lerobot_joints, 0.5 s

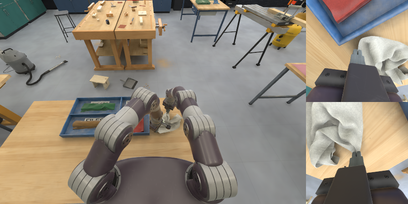R joints -7 79 9 50 0 41 -137, 584 -128 841, 1 0 -100, 58 81 1, 2. L joints -32 57 26 82 0 16 84, 408 -24 843, 0 0 -100, 80 -61 1, 2. Torso joints 820. Base. Head 0 52. Camera 20 -1 1689, 61 0 -79, 0 -100 0
{"right_j1.pos": -6.8, "right_j2.pos": 78.7, "right_j3.pos": 9.4, "right_j4.pos": 50.1, "right_j5.pos": -0.4, "right_j6.pos": 40.9, "right_j7.pos": -137.4, "right_grip.pos": 3, "left_j1.pos": -31.5, "left_j2.pos": 56.7, "left_j3.pos": 25.5, "left_j4.pos": 81.6, "left_j5.pos": 0.3, "left_j6.pos": 15.7, "left_j7.pos": 84.0, "left_grip.pos": 3, "t1.pos": 820.5, "forward.pos": 0.0, "left.pos": 0.0, "turn_left.pos": 0.0, "pan.pos": 0.0, "tilt.pos": 52.1}

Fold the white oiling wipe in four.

{"right_j1.pos": -5.6, "right_j2.pos": 65.8, "right_j3.pos": 12.4, "right_j4.pos": 60.5, "right_j5.pos": -0.2, "right_j6.pos": 40.6, "right_j7.pos": -135.6, "right_grip.pos": 0, "left_j1.pos": -31.9, "left_j2.pos": 46.7, "left_j3.pos": 25.0, "left_j4.pos": 88.3, "left_j5.pos": 0.0, "left_j6.pos": 20.4, "left_j7.pos": 67.1, "left_grip.pos": 0, "t1.pos": 820.6, "forward.pos": -0.1, "left.pos": 0.0, "turn_left.pos": 0.0, "pan.pos": 0.0, "tilt.pos": 52.1}
